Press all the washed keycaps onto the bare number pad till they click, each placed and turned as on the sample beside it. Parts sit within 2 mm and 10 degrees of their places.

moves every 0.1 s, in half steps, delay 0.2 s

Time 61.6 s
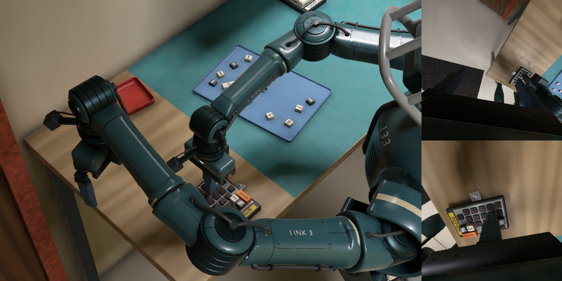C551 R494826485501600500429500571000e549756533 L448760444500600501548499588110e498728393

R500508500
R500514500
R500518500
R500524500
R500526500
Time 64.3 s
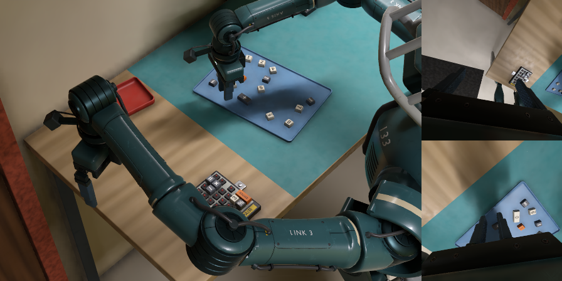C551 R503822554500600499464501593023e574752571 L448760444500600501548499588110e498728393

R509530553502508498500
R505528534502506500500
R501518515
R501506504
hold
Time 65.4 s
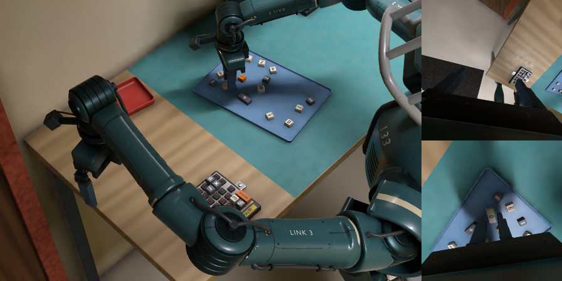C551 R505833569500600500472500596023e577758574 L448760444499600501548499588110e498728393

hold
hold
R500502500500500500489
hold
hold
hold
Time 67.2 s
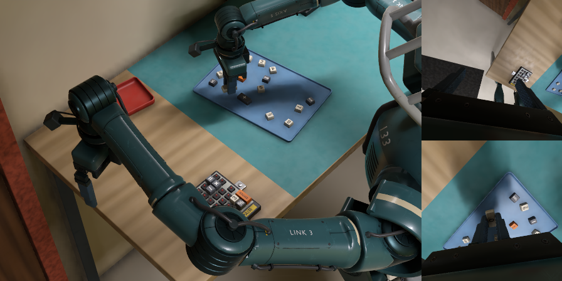C551 R505825558500600500466500594018e577754573 L448760444500600501548499588110e498728393

R500484387498484500500
R499488381500482500500e459482461
R498490377500482500500
R498492375500482500500
R500494375498482500500
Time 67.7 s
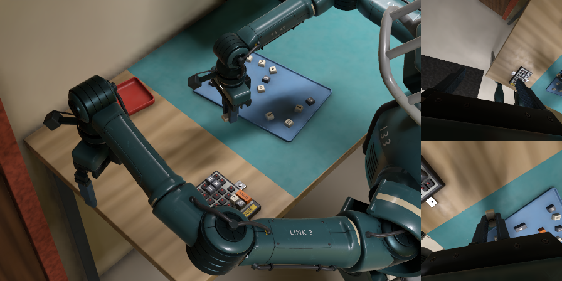C551 R505821529500600500453500588018e569750566 L448760444500600501548499588110e498728393

R499498379498482500500
R500500384500484500500
R499502389500484500500
R501506402500486500500
R500510412498488500500
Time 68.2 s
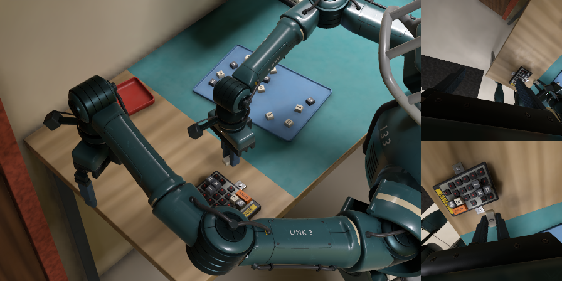C551 R506820493501600500438500578018e554750545 L448760444500600501548499588110e498728393

R500514424498488500500
R499516438500490500500
R499520457500494502500
R500522473
R501514488500498500500
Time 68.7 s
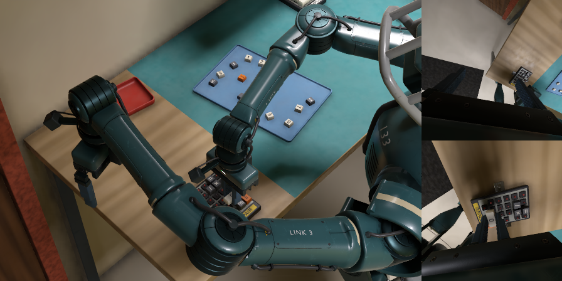C551 R506823473501600500430501572018e549752532 L448760444500600501548499588110e498728393

hold
hold
R500500502
hold
hold
R500512500
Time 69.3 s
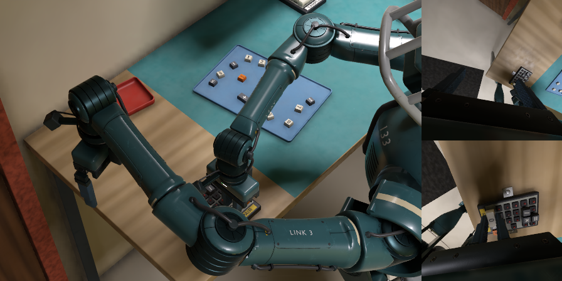C551 R506826470501600500429500571018e548754529 L448760444500600501548499588110e498728393

R500520500
R500516500
R500508500
hold
hold
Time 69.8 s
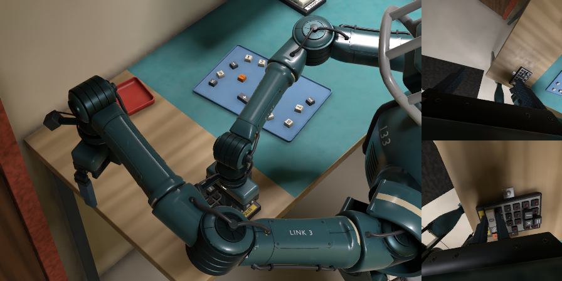C551 R505829470501600500429500571018e548756529 L448760444500600501548499588110e498728393

R500500500500500500510
R500500500500500500503
hold
R500490498
R500482498500500500479
R500484498
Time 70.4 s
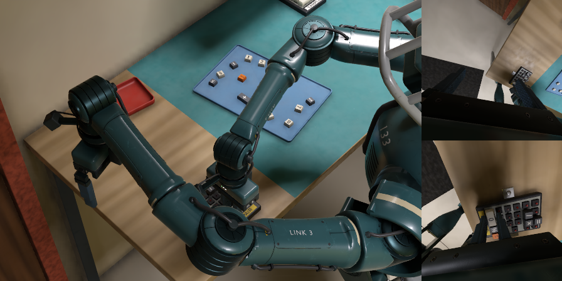C551 R506829470501600500429500571021e547756529 L448760444500600501548499588110e498728393

R500494500
hold
hold
R498508500
R498514500
R500520500
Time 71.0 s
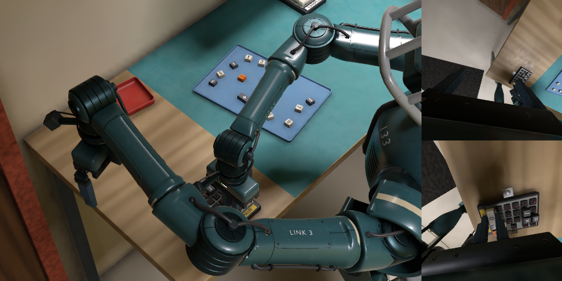C551 R505826470501600500429500571016e547755529 L448760444500600501548499588110e498728393

R500520500
R500520500
hold
hold
hold
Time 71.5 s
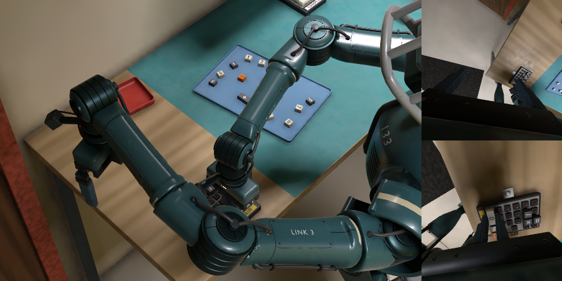C551 R506828470500600501429500571016e547755529 L449759444499600501548499588110e498728393

R500514500
R500508500
R500504500
R500502500498500500510
R500500500498500500506
hold
R500490498
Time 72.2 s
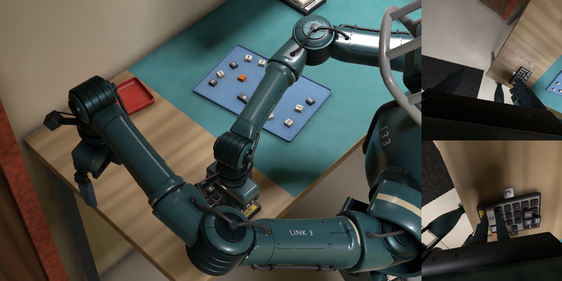C551 R505828470501600500429500571022e547755529 L448760444500600501548499588110e498728393

R500484500
R500488500
hold
hold
R498502500
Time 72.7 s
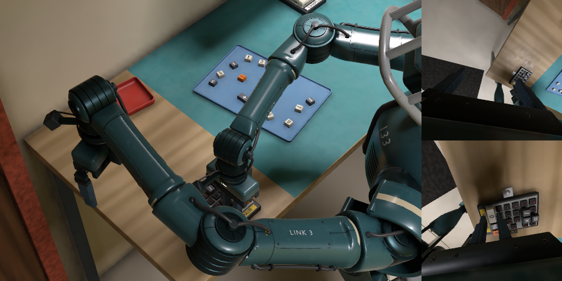C551 R506826470501600500429501571022e548754529 L448760444499600501548499588110e498728393

R498504500500500500478
hold
hold
hold
hold
hold
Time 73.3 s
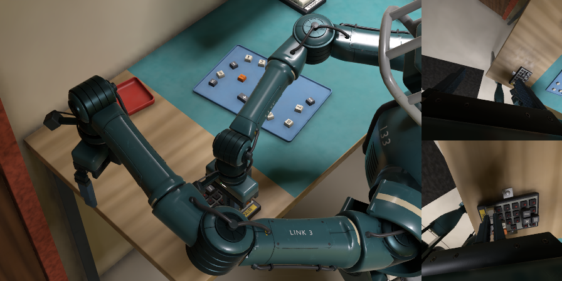C551 R505826470501600500429501571000e548754529 L448760444500600501548499588110e498728393

hold
R502508500
R500514500
R500518500
R500522500
R500524500
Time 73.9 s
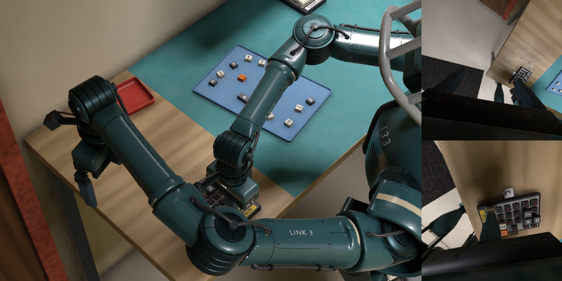C551 R505827470501600500429501571000e548755529 L449760444499600501548499588110e498728393

hold
hold
R500508500
R500490502500500500523
R500478510500500500500
R500472520
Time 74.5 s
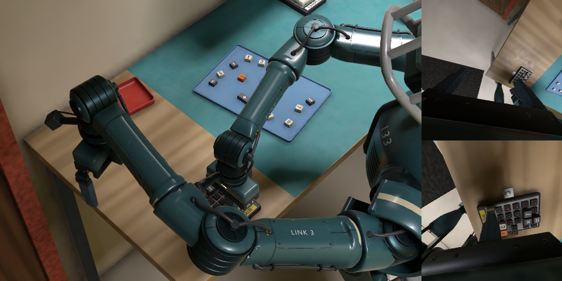C551 R505827470501600500429500571000e548755529 L449760444499600501548499588110e498728393

R496476538500498500500
R492480556
R492484574500496500500
R492486586500496500500
R491490600500496500500
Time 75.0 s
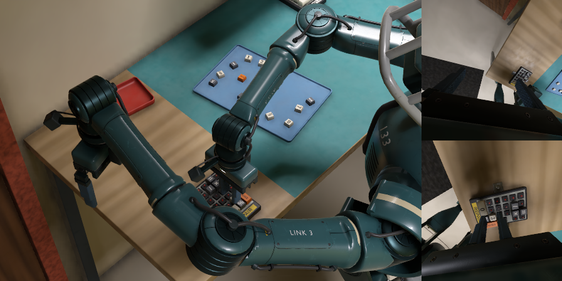C551 R505821477501600500428500570023e550752536 L448760444500600501548499588110e498728393

R489492610500496500500
R489496616500494500500
R490498625500494500500
R489502629502496500500
R489504629502496498500
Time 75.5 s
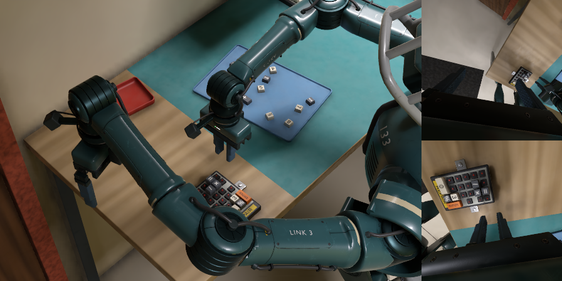C551 R502818505500600499425500567023e558750553 L448760444500600501548499588110e498728393

R487506626500494498500
R488508624500494500500
R488512620500494500500
R490514612
R492516603502496500500
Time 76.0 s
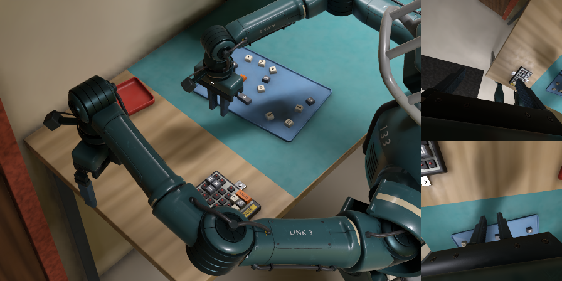C551 R498820539501600500422501563023e567753565 L448760444500600501548499588110e498728393

R492518592502496500500
R494522576500496500500
R493522562
R495524544502498502500
R498524528
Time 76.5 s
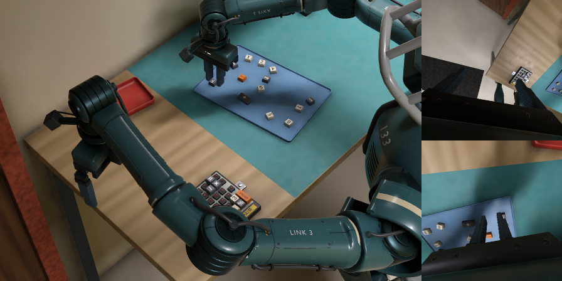C551 R496825568501600499420501559023e569758567 L448760444499600501548499588110e498728393

R499516514
R499506504
hold
hold
R500514500500504500500
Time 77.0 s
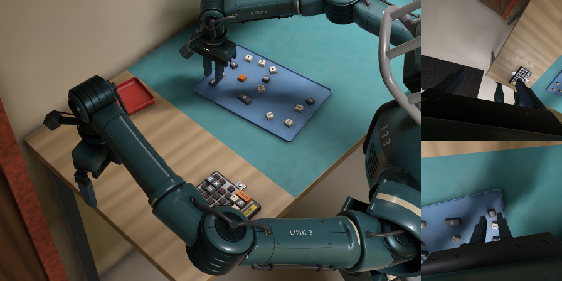C551 R495829573500600500419500559023e569760566 L448760444500600501548499588110e498728393

R500528500500508500500
R500530500
R500520500
R500510500
R498504500
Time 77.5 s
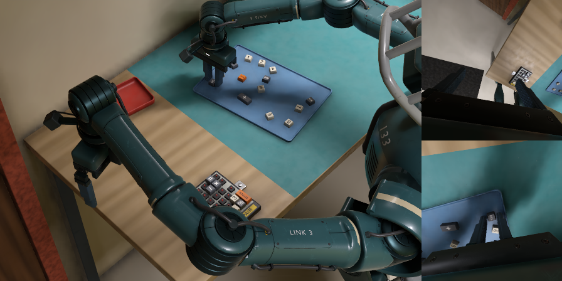C551 R495834573500600500421500562023e568762565 L448760444500600501548499588110e498728393

hold
hold
R500502500500500500489
hold
hold
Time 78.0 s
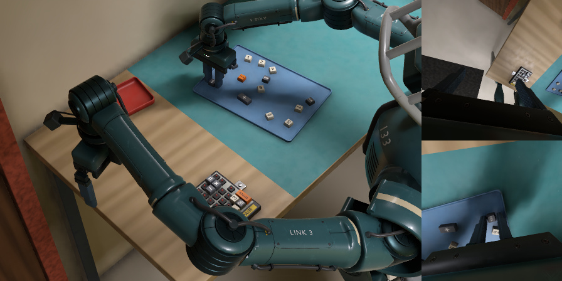C551 R495834573500600500421500562023e568763565 L448760444499600501548499588110e498728393

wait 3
R500490500
R500478498
R500468490
R501468478
R501468459500502498500e500474502
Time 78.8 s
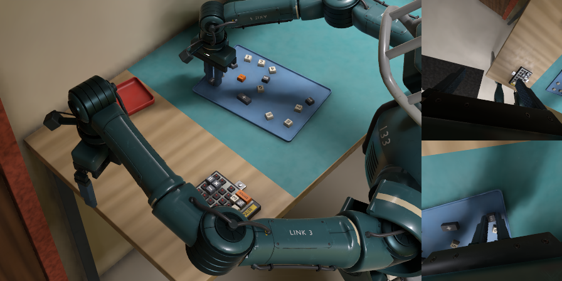C551 R495832573500600500421500562018e568762566 L448760444500600501548499588110e498728393

R500470441500504498500e500472500
R500474422498504500500e500476498
R501476410498504500500
R503480398500504500500
R503482390500504500500
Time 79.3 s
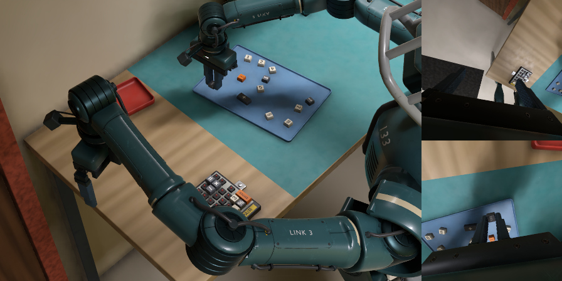C551 R495824560500600500423500563018e569756566 L448760444500600501548499588110e498728393

R502486384500504500500
R503490382498506500500
R502494384498506500500
R502498388500506500500
R502502394500504500500
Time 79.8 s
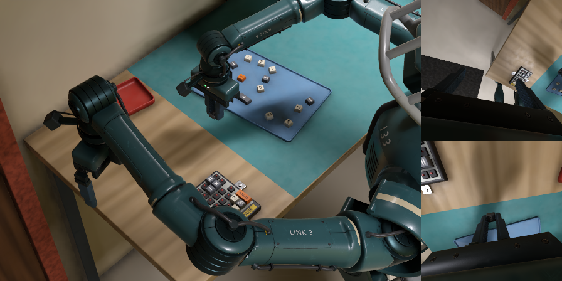C551 R496820530500600500425500567018e563752560 L448760444500600501548499588110e498728393

R502506404498504500500
R502512416
R503518431500502500500
R502524451500502500500
R500526469
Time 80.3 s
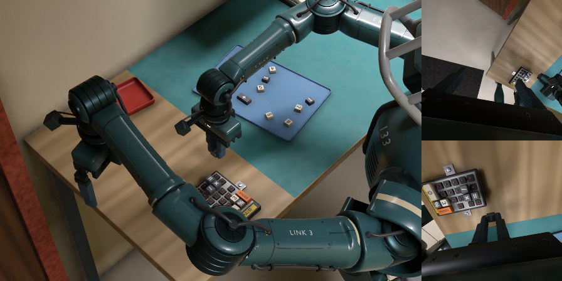C551 R497821503501600500428501570018e555752548 L448760444500600501548499588110e498728393

R499516485
hold
hold
hold
hold
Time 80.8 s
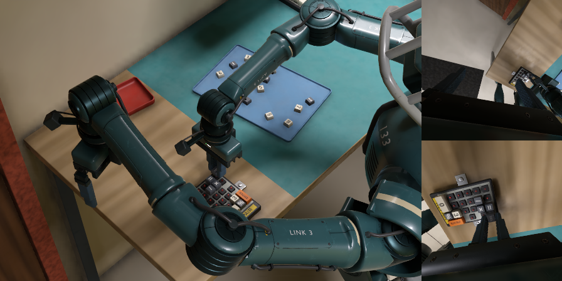C551 R497825495501600500429501570018e552755543 L448760444499600501548499588110e498728393

R502512502
R502522502
R500518500
hold
R500502500
hold
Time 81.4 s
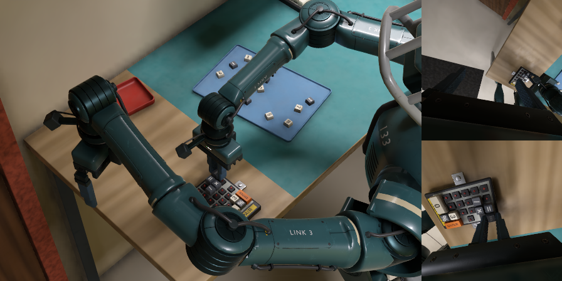C551 R498829495501600500429501570018e552756543 L448760444500600501548499588110e498728393

hold
R500500500500502500510
R500500500500502500503
R500494500
R500482500
R498478500
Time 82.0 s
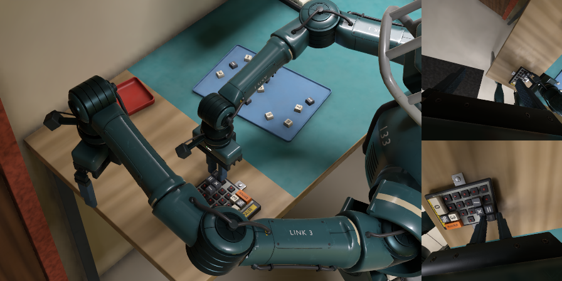C551 R498829495501600500430501571026e553757543 L448760444500600501548499588110e498728393

R497488495
R497498495
R497500497
hold
R500500500
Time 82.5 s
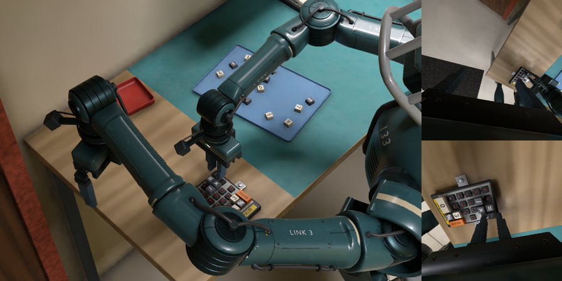C551 R497825495501600500430501571021e552755543 L448760444500600501548499588110e498728393

R502500500500500500479
hold
hold
hold
hold
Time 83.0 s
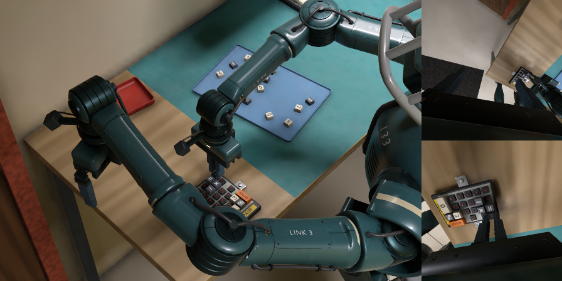C551 R497825495501600500429501571007e552755543 L448760444500600501548499588110e498728393

hold
R498506500
R500514500
R500520500
R500522500
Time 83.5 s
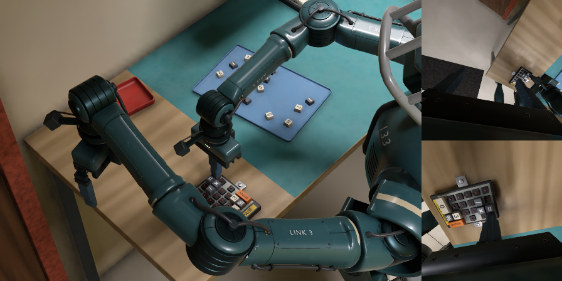C551 R497826495501600500430501571000e552755543 L448760444499600501548499588110e498728393

R500526500
hold
hold
R500506500
R500490502500498500523
R502478511500500500500
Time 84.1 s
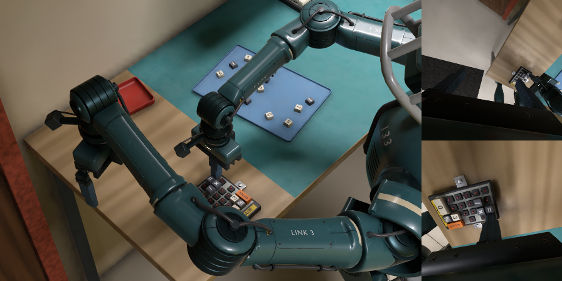C551 R497827495501600500430501571000e552756543 L449760444499600501548499588110e498728393

R504470521
R506474540500502500500
R508478559500504500500e522478540
R510482578500504500500
R513486593500506500500
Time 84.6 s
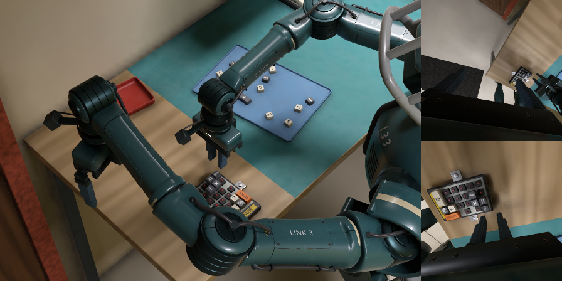C551 R498821503500600500431500572023e556752549 L448760444500600501548499588110e498728393

R514492605500506500500
R514494616500506500500
R515498622500508498500
R516500624500508498500
R515506628500508500500
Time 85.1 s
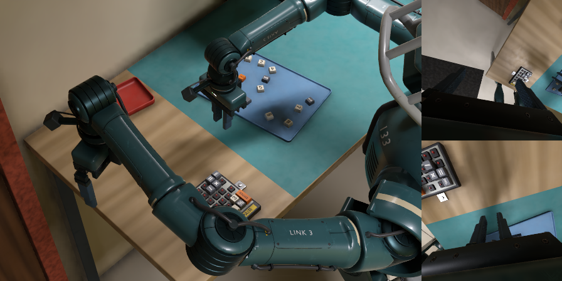C551 R501818529500600499434500575023e565750562 L448760444500600501548499588110e498728393

R516508626502508500500
R517510622502508500500
R516512618500506500500
R514516607500506500500
R514520597500506500500
